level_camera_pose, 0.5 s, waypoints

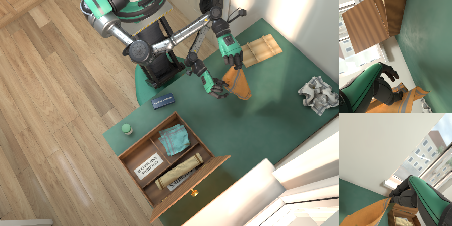R 152 1042 564, 17 88 -45, 32 -48 -82, 0, tips 16 41 126, 25 50 126, 7 46 125, -10 43 56, -22 42 51. L 118 1268 562, 92 36 -13, 14 -1 99, 34, tips 15 -22 124, 24 -71 125, 6 -71 125, -10 -40 66, -21 -39 60. Base. Camera 2203, -11 93 34, 99 12 0
R538761391517588455532452418000t500500500i500500500m500500500r500500500l500500500 L530817391592536487514499599034t500500500i500500500m500500500r500500500l500500500 B500500500

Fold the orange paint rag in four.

Rt501527490i495488495m498491495 L532817390592536487514499599034i500501500
